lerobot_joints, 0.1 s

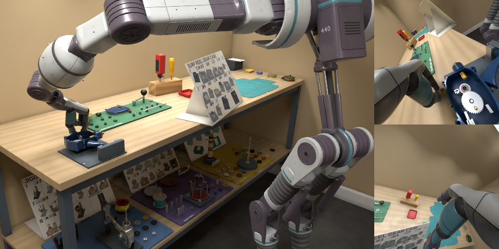R joints 119 21 -63 112 70 -114 81, 597 68 567, 0 0 -100, 100 0 0, 119, tips 21 -14 152, 30 130 154, 6 130 155. L joints 78 92 -98 66 -27 63 65, 396 803 26, 1 -1 -100, -50 86 -1, 0, tips 21 -44 153, 24 -73 155, 9 -54 80. Torso joints 500. Base. Camera -923 989 584, 83 -42 -37, -44 -90 3
{"right_j1.pos": 119.0, "right_j2.pos": 20.8, "right_j3.pos": -62.5, "right_j4.pos": 112.1, "right_j5.pos": 69.9, "right_j6.pos": -113.9, "right_j7.pos": 80.7, "right_grip.pos": 100, "right_thumb_x.pos": 21.3, "right_thumb_y.pos": -13.6, "right_thumb_z.pos": 151.9, "right_index_x.pos": 29.9, "right_index_y.pos": 129.6, "right_index_z.pos": 153.6, "right_middle_x.pos": 5.8, "right_middle_y.pos": 130.3, "right_middle_z.pos": 154.5, "left_j1.pos": 78.2, "left_j2.pos": 92.2, "left_j3.pos": -98.3, "left_j4.pos": 66.4, "left_j5.pos": -26.9, "left_j6.pos": 63.5, "left_j7.pos": 64.5, "left_grip.pos": 0, "left_thumb_x.pos": 21.2, "left_thumb_y.pos": -44.2, "left_thumb_z.pos": 153.0, "left_index_x.pos": 24.0, "left_index_y.pos": -73.0, "left_index_z.pos": 154.6, "left_middle_x.pos": 8.8, "left_middle_y.pos": -54.0, "left_middle_z.pos": 79.6, "t1.pos": 500.3, "forward.pos": 0.0, "left.pos": 0.0, "turn_left.pos": 0.0}

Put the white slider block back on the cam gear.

{"right_j1.pos": 119.0, "right_j2.pos": 20.8, "right_j3.pos": -62.6, "right_j4.pos": 112.1, "right_j5.pos": 69.9, "right_j6.pos": -113.9, "right_j7.pos": 80.7, "right_grip.pos": 100, "right_thumb_x.pos": 21.2, "right_thumb_y.pos": -13.5, "right_thumb_z.pos": 151.9, "right_index_x.pos": 30.0, "right_index_y.pos": 129.5, "right_index_z.pos": 153.6, "right_middle_x.pos": 5.7, "right_middle_y.pos": 130.2, "right_middle_z.pos": 154.5, "left_j1.pos": 78.5, "left_j2.pos": 92.0, "left_j3.pos": -97.5, "left_j4.pos": 65.4, "left_j5.pos": -27.7, "left_j6.pos": 65.0, "left_j7.pos": 64.6, "left_grip.pos": 0, "left_thumb_x.pos": 22.2, "left_thumb_y.pos": -52.1, "left_thumb_z.pos": 150.9, "left_index_x.pos": 24.7, "left_index_y.pos": -65.7, "left_index_z.pos": 152.4, "left_middle_x.pos": 8.8, "left_middle_y.pos": -54.9, "left_middle_z.pos": 78.9, "t1.pos": 500.3, "forward.pos": -0.1, "left.pos": 0.0, "turn_left.pos": 0.0}
